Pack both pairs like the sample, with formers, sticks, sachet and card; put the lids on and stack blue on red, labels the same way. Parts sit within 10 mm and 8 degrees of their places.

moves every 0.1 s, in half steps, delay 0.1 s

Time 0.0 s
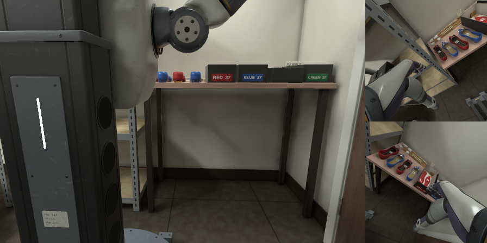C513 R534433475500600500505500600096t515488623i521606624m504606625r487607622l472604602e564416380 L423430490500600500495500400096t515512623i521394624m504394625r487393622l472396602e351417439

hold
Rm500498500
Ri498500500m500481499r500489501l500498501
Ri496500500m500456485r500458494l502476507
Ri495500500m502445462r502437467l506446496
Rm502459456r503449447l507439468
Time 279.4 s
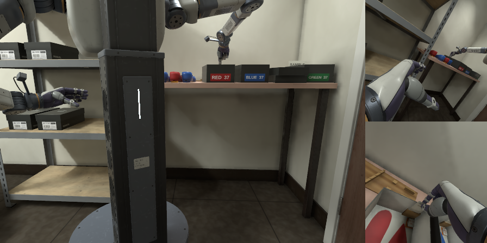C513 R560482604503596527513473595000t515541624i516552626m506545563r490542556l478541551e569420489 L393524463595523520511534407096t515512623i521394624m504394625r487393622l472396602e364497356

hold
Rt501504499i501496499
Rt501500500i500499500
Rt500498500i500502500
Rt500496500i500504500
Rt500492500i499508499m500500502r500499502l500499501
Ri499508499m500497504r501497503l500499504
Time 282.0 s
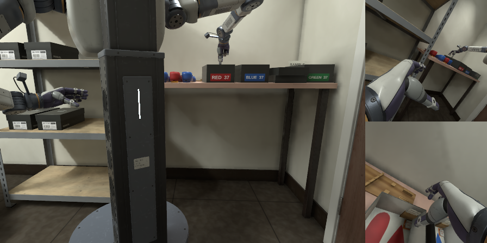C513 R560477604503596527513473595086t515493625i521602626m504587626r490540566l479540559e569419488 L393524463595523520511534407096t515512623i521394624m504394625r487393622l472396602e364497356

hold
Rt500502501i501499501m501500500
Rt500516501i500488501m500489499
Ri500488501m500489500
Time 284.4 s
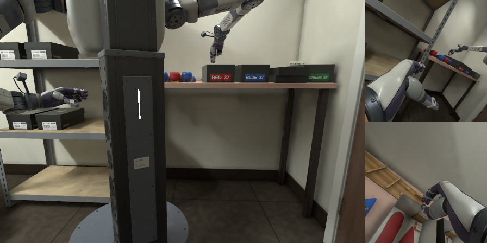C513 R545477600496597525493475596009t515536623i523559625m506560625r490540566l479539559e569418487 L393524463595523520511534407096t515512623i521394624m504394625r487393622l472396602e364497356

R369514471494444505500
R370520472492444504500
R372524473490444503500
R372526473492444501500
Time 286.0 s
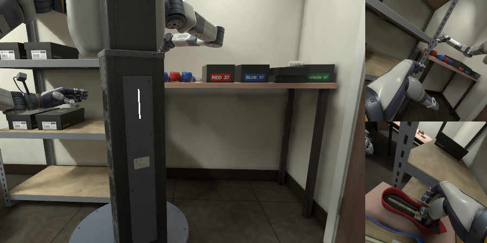C513 R445492576488598483401488502014t515532625i524561625m506561625r490540566l478539559e539452537 L393524463595523520511534407096t515512623i521394624m504394625r487393622l472396602e364497356

hold
R502500501500500500500
hold
hold
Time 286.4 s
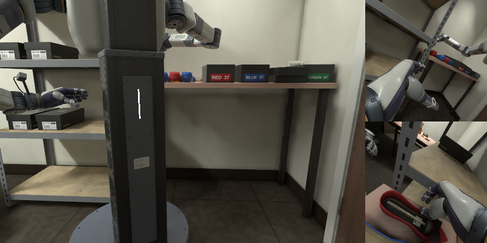C513 R442492576488598483401488498014t515532625i524561625m506561625r490540566l478539559e536453538 L393524463595523520511534407096t515512623i521394624m504394625r487393622l472396602e364497356

R503518500500502500500
R505536496
R505546496498502499500
R503542500
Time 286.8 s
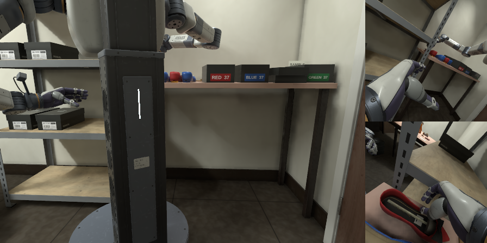C513 R443495575488598483401488499014t515532625i524561625m506561625r490540566l478539559e537454538 L393524463595523520511534407096t515512623i521394624m504394625r487393622l472396602e364497356

R500536500
R500528500
R500514500
hold
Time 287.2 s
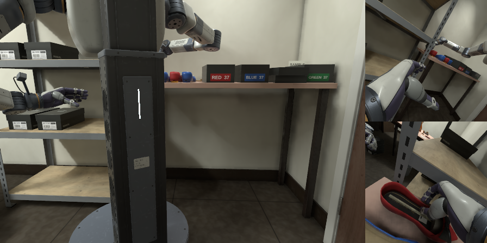C513 R443502575489598482401488499014t515532625i524561625m506561625r490540566l478539559e537456537 L393524463595523520511534407096t515512623i521394624m504394625r487393622l472396602e364497356

hold
Rt500506500i500495500m500495500
hold
Rt500506500i500494500m500495500
Rt500506500i500494500m500495500
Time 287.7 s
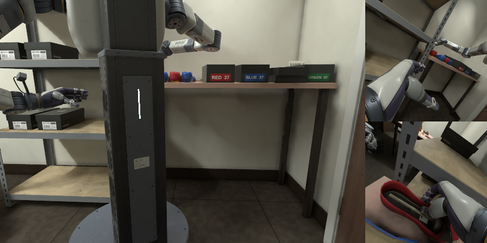C513 R443503575489598482401488499007t515536625i524558626m506558625r490540566l478539559e537456537 L393524463595523520511534407096t515512623i521394624m504394625r487393622l472396602e364497356

Rt500501500i500494500m500495500
Rt501508497i499496498m500496498
Rt503525488i497489494m499489493r500501498l501500498
Rt506540477i495483490m498483488r500500497
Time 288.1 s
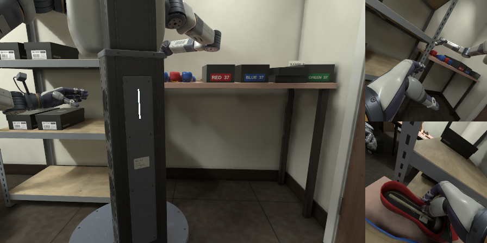C513 R443503575489598482401488499001t515537625i524553626m506555626r490540566l478539559e537456537 L393524463595523520511534407096t515512623i521394624m504394625r487393622l472396602e364497356

R500494500t507543473i495480489m498480487r500500497l501500497
R500466500t507541475r500500497
R503432500500502500500i493481490r500500497l501500498
R520400499500516500500r500500497l500500498
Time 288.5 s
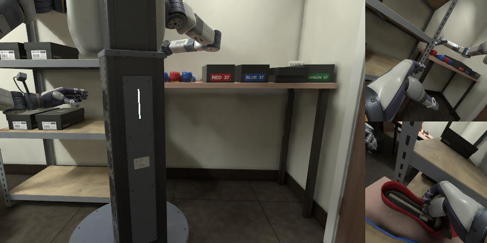C513 R443501575489598482401488499000t515541624i524552625m507554625r490540563l479539556e537456537 L393524463595523520511534407096t515512623i521394624m504394625r487393622l472396602e364497356

R540392499501532498500i495480490r500500497l500500498
R563416498501550498500
R577450498500562497500r500501497l500501498
R584476499498568499500
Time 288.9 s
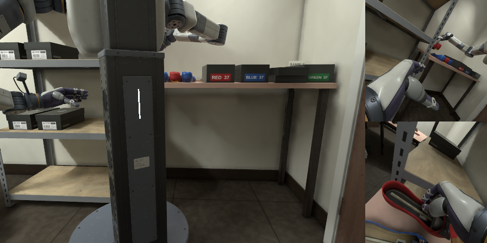C513 R450482575486598486402489519000t514541624i524552625m506554624r490540559l479539554e546448532 L393524463595523520511534407096t515512623i521394624m504394625r487393622l472396602e364497356

R584482499498568499500
R584482499497570498500r499501499l500501498
R584482499497570498500
R583480497497570498500
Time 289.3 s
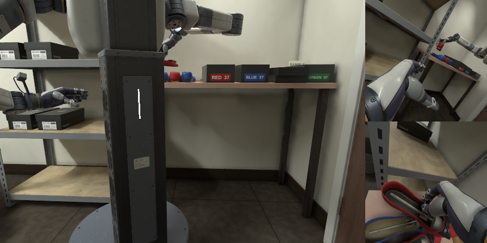C513 R467478575482598492422491562000t514541624i524552625m506554624r490541557l479541552e560440515 L393524463595523520511534407096t515512623i521394624m504394625r487393622l472396602e364497356

R583480497497568498500r500501499e533472433
R582480499497568498500e528484439
R582482499498568499500e522488445
R583482500498570499500e518486451
